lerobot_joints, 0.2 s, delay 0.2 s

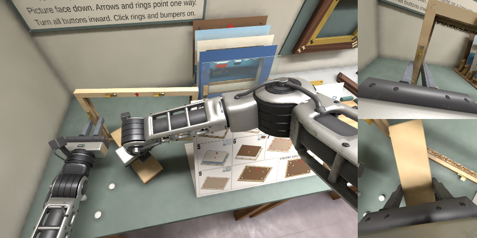R joints 74 -10 -110 82 -120 61 57, 360 164 39, 22 21 -95, 73 -68 2, 72. L joints -27 4 9 115 -3 1 11, 427 305 124, 99 11 1, 11 -99 0, 21. Torso joints 485. Base. Head 5 50. Camera 116 6 533, 64 6 -77, 9 -100 0
{"right_j1.pos": 74.4, "right_j2.pos": -10.0, "right_j3.pos": -109.9, "right_j4.pos": 82.0, "right_j5.pos": -120.0, "right_j6.pos": 61.4, "right_j7.pos": 56.6, "right_grip.pos": 65, "left_j1.pos": -26.6, "left_j2.pos": 4.2, "left_j3.pos": 9.2, "left_j4.pos": 115.4, "left_j5.pos": -3.2, "left_j6.pos": 1.0, "left_j7.pos": 11.2, "left_grip.pos": 19, "t1.pos": 484.7, "forward.pos": 0.0, "left.pos": 0.0, "turn_left.pos": 0.0, "pan.pos": 5.0, "tilt.pos": 49.9}

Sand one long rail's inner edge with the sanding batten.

{"right_j1.pos": 73.2, "right_j2.pos": -14.9, "right_j3.pos": -108.4, "right_j4.pos": 70.7, "right_j5.pos": -116.1, "right_j6.pos": 60.3, "right_j7.pos": 49.2, "right_grip.pos": 56, "left_j1.pos": -26.5, "left_j2.pos": 4.2, "left_j3.pos": 9.1, "left_j4.pos": 115.2, "left_j5.pos": -3.1, "left_j6.pos": 1.1, "left_j7.pos": 11.3, "left_grip.pos": 0, "t1.pos": 484.6, "forward.pos": 0.0, "left.pos": 0.0, "turn_left.pos": 0.0, "pan.pos": 5.0, "tilt.pos": 49.9}
